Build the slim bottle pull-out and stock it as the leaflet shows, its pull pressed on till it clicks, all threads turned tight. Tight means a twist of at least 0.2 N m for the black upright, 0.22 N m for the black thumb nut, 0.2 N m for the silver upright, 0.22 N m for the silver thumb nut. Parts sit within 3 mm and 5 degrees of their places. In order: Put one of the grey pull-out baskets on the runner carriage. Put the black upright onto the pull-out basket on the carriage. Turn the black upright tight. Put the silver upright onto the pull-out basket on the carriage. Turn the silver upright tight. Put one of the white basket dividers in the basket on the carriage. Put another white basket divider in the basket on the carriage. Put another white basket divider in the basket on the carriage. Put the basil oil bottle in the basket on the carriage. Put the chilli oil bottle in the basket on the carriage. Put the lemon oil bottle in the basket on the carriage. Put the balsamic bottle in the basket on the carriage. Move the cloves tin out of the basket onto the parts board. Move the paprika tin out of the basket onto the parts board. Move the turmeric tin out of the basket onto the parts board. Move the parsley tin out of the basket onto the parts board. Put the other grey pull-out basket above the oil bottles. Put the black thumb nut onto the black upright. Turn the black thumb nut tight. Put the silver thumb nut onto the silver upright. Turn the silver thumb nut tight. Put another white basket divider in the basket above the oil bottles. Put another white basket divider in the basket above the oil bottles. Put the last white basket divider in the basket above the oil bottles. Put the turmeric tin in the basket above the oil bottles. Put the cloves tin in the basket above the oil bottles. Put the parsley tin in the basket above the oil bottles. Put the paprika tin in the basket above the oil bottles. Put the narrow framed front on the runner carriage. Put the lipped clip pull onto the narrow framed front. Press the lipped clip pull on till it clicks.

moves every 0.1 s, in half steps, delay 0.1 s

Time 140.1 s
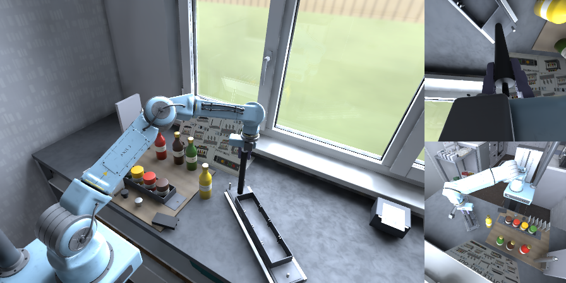C536 R538661448500600500405500533025e459600427

R495498486500614500500e486528527
R495498488500616500500e486534529
R493496489500616500500e486534527
R493496491500616500500
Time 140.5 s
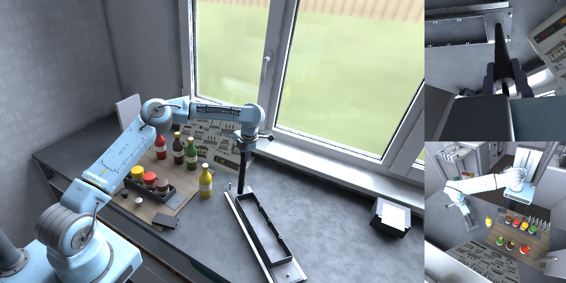C536 R536661446500600501465499594025e456606434

R494496494500590500500
R500496494500542500500
R502496494500512500500
hold
